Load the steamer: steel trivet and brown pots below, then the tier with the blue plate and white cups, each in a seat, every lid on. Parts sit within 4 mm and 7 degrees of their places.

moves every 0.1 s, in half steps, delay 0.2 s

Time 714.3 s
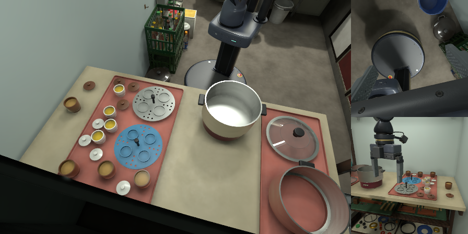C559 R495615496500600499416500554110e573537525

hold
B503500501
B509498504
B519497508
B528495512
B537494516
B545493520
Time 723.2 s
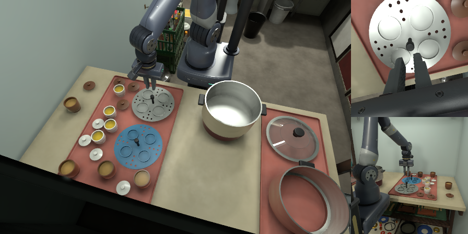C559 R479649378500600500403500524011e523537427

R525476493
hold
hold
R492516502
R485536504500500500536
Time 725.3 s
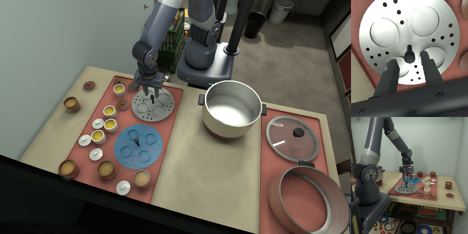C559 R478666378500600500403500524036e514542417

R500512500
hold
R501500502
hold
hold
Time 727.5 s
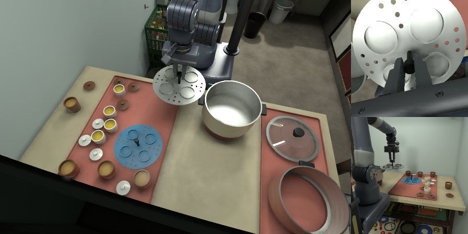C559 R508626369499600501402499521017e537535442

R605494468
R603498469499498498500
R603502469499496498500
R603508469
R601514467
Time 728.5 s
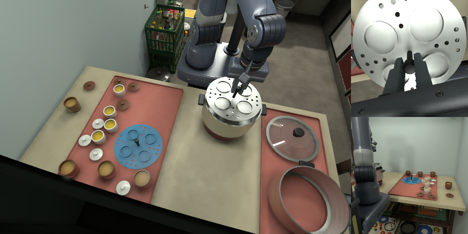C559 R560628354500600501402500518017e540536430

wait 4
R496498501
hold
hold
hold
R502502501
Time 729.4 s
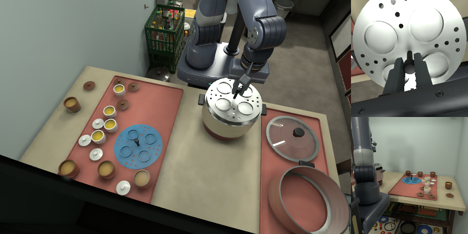C559 R560628354500600501402500518017e540536429

R505508503499500498500
R503522503
R499538502
R499550502
R499558502
R501560502
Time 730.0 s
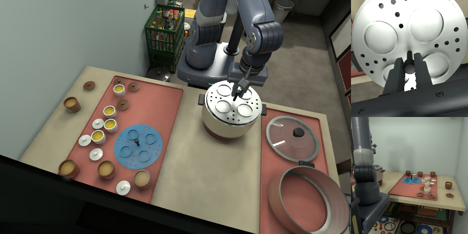C559 R561633354501600500402501518017e541536427

R498558501
R498552501
R498544501
R499526502
R499512502500500500512
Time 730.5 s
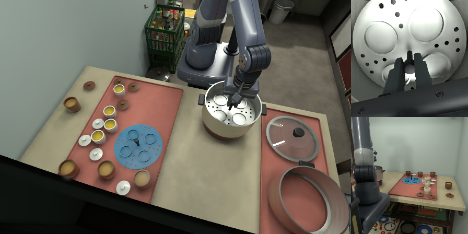C559 R561650354501600500402501518017e543538418

hold
hold
hold
R498500501
hold
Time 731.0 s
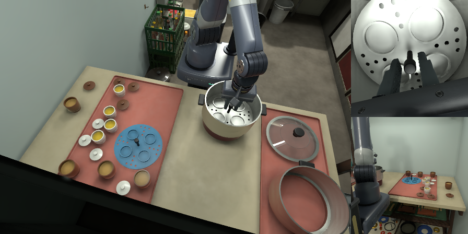C559 R561654354501600500402501518029e544539416

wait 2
R498472501
R494444500498502501500
R475432493494504502500
R454440484492504502500
R426452473493506504500
R408466468493508504500
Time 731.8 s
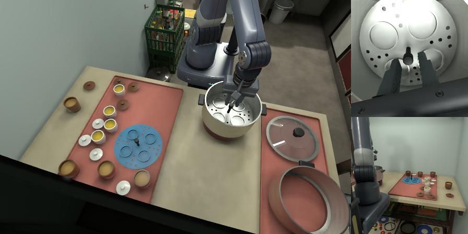C559 R559644353500600498402500519029e542537422

R398480462491508505500
R394490464491508505500
R394498464491508505500
R393502462489506505500
R393506462489506505500
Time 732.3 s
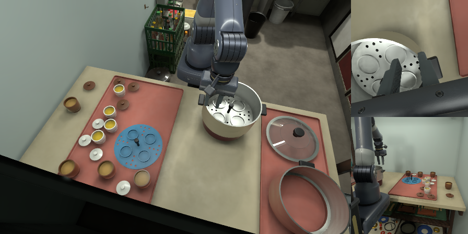C559 R537636345497600492403499525029e537537424

R394510464489508505540
R395512461489508505540
R396514463491508505540
R394514464491508505534
R396516463489508505500
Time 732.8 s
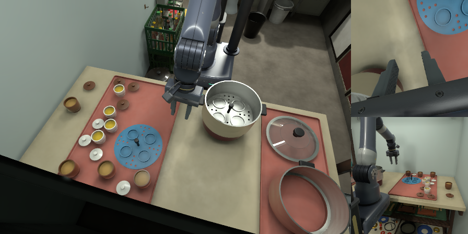C559 R506638334492598482405498532044e530539416

R395518461489508505500
R395520461489508505500
R398520462491506505500
R398520464491506505500
R398522464489508505500
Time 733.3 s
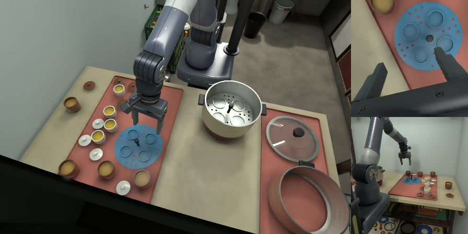C559 R477642323487596474408498540078e518545405

R398522464489508505500
R396524463489508505500
R398524462489508505500
R398526464489508505500
R398526464489508505500
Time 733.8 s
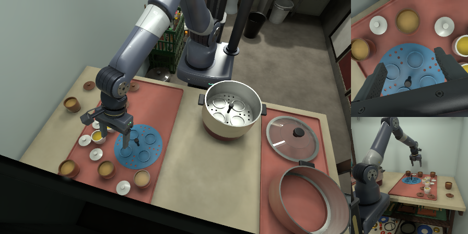C559 R449648313481592467411499546078e504556395

R400526464491508505500
R398528464491508507500
R401532466489508505500
R408534468489508505500
R423534472491506505500
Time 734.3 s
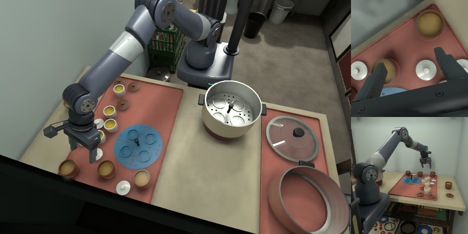C559 R422656303475589461415499552078e488574386

R449528481493504504500
R474514491
hold
hold
R502498501
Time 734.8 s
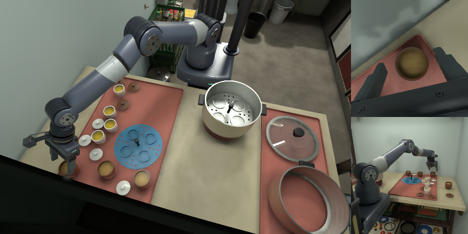C559 R404664297471585456417500556078e478592382

hold
hold
R502498501
R504496501
hold
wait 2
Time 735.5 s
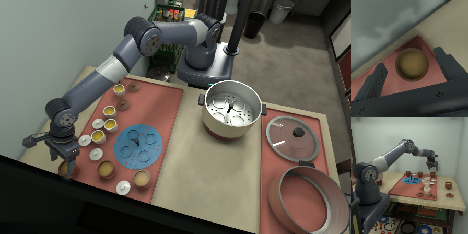C559 R404664296470585456417500556078e478592382

R499506498
R497514497
R497526497
R500536500
R502542501
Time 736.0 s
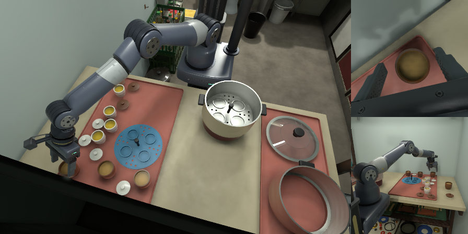C559 R404666296470585456417500556078e478594381

R502540501500500500460
R501526502500500500460
R501512502500500500460
R501500502
hold
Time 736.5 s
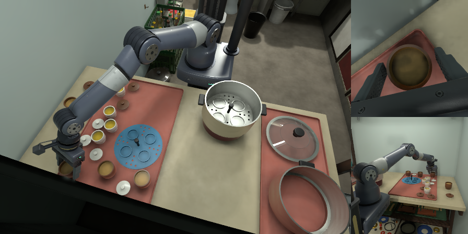C559 R404676296470585456417500556078e477599380

R502498501498500501460
R501498502498500501460
R501498502500500500490
R501498502500500500490
R502498499500500500490
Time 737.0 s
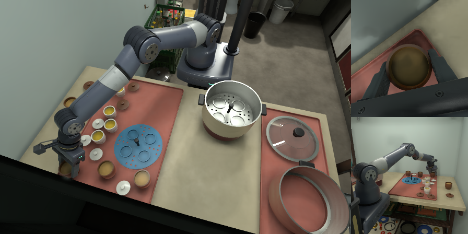C559 R404676296470585456417500556059e477599380

hold
hold
R501470502
R503440503
R503414503
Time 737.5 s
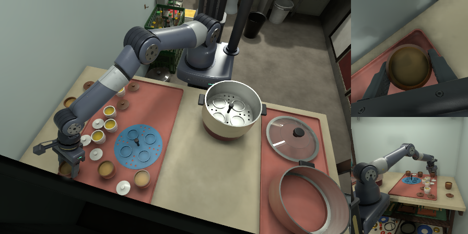C559 R404676296471585456417500556059e477599380

R505410505
R521418509
R542438515
R565444523
R583444530500498500500
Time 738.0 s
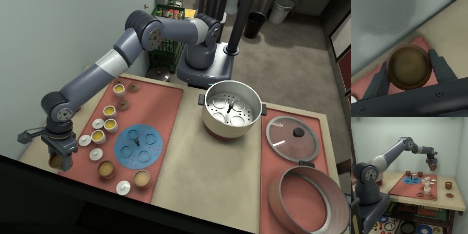C559 R407655297470585456417500556059e480588383

R593444534
R597450533
R599454534
R599454534502498499500
R597456535
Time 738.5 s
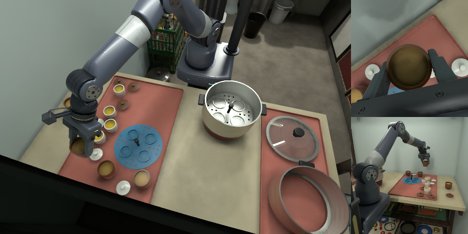C559 R430641305470585455417500556059e495563392

R599458534
R599462534499498498500
R599464534
R600464536
R602466536500498500500
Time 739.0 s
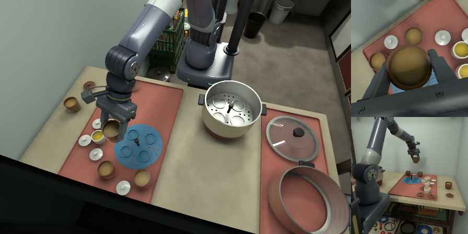C559 R457631314471585455416500554059e513547405

R602468536
R599472534
R602474536
R604476535502498499500
R604478535
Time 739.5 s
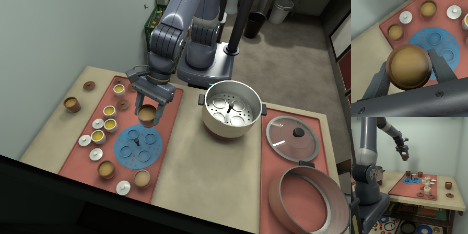C559 R484622324472585455416500554059e528538420

R604482535500498500500
R606486536
R602492536499498498500
R603500533
R603508533
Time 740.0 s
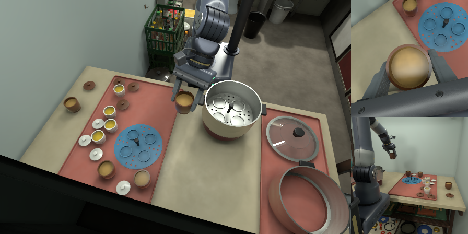C559 R513618334472585455415500552059e536535436

R603518533500498500500
R598532530
R584556526
R569576522
R544594515501498498500
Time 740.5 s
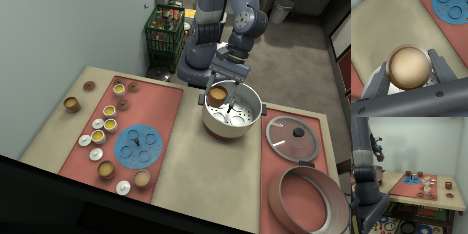C559 R540623343473584454414500551059e537535443

R521600507
R505588503500498500500
R501564502
R499536502
hold
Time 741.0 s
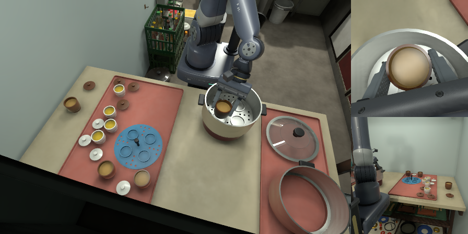C559 R549647345473585454414500550059e542536428

hold
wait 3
R498498501
R496498499
hold
hold
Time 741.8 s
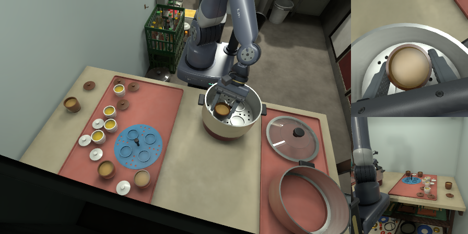C559 R548650345473585454414500550059e544537424

hold
R498502501502500499500
R498508501503500497500
R498516501
R498522501
R500518500
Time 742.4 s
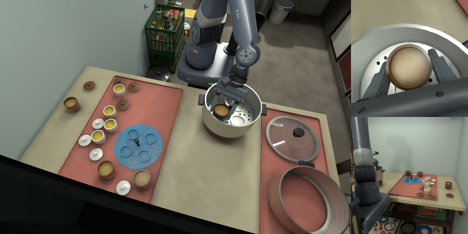C559 R548652345474586455414501550059e544537423

R498510501500500500512
hold
hold
hold
hold
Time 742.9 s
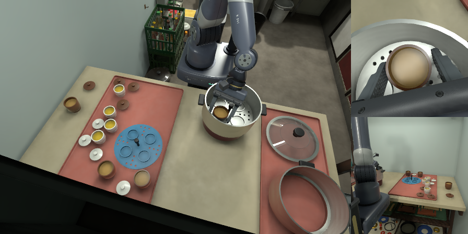C559 R548655345474586455414500550071e545538420

hold
R499472502
R499444502
R499426502
R496422499
R484440494502500499500
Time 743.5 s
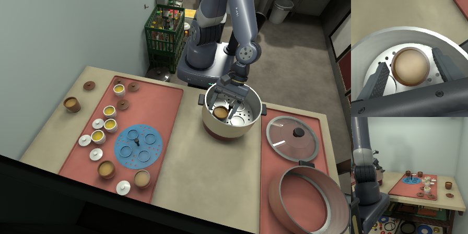C559 R548647345475586455414501550071e543537425

R469462486503500497500
R443482475505502496500
R422496466505502496500
R410506461507500496500
R403510459507500496500
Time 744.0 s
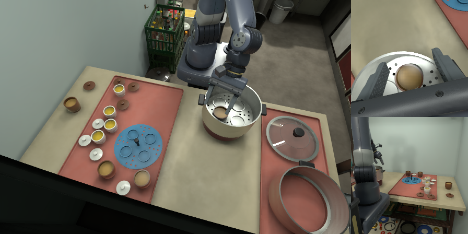C559 R539636341476588458414501551071e539535434

R406514460508500498500
R404518461508500498507
R406520460507500496500
R407520460507500496500
R405522458507500496500
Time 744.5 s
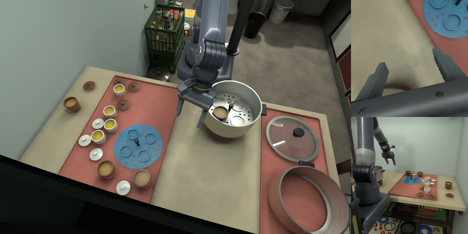C559 R513639330480591464414501551077e535537421

R405524458507500496500
R408524462508500498500
R408524462508500498500
R408524462507500496500
R407526460507500496500
